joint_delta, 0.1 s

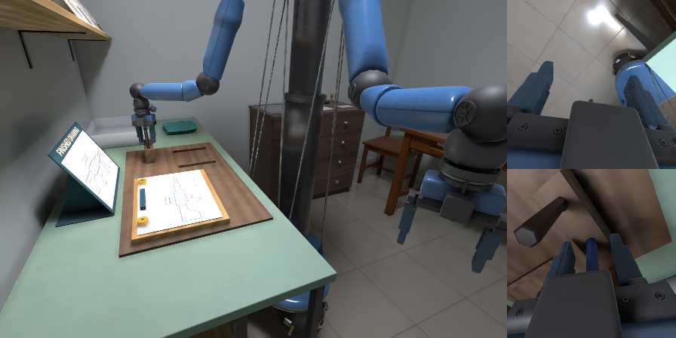R joints 61 13 76 0 -89 -98, 288 -598 96, 0 1 -100, 59 -81 -1, 48. L joints 41 26 73 0 -99 -41, 467 553 189, 0 0 -100, 0 -100 0, 94. Torso joints 802. Base. Camera 922 507 481, -73 -54 -41, -60 80 1

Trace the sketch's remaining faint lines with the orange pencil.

R500500500500500500502 B500500500
